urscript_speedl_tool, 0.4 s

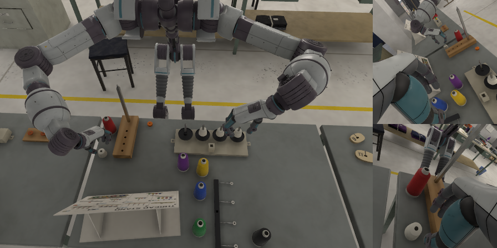R -410 986 575, 1 100 1, 54 -2 84, 47, tips 22 25 153, 34 92 154, 9 91 155. L 203 724 490, 0 100 -1, 100 0 4, 46, tips 21 -25 153, 34 -91 155, 9 -92 154. Base. Camera 1850, 0 81 58, 100 0 0

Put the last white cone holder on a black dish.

speedl(in_tool([0.018, -0.005, 0.043, 0.01, 0.01, 0.00]), a=5) # right
rq_move(156) # right
set_thumb([0.000, 0.000, 0.000]) # right
set_index([0.000, 0.000, 0.000]) # right
set_middle([0.000, 0.000, 0.000]) # right
speedl(in_tool([0.000, 0.000, 0.000, 0.00, 0.00, 0.00]), a=5) # left
rq_move(156) # left
set_thumb([0.000, 0.000, 0.000]) # left
set_index([0.000, 0.000, 0.000]) # left
set_middle([0.000, 0.000, 0.000]) # left
set_base([0.000, 0.000, 0.000])
